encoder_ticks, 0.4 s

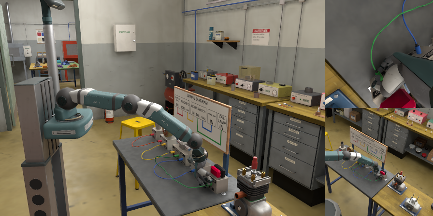R joints 14 86 38 39 -141, 767 -217 809, 56 -54 -63, -28 59 -76, 1, tips 19 35 105, 20 57 107, 7 45 63. Torso joints 728. Base. Camera 480 -1338 1521, 5 96 -27, 100 -5 0
2212,3027,2483,2489,446,1,19,35,105,20,57,107,7,45,63,728,0,0,2048

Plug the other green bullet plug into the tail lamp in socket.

2208,3064,2405,2529,449,0,20,51,97,23,40,95,7,45,63,728,0,0,2048
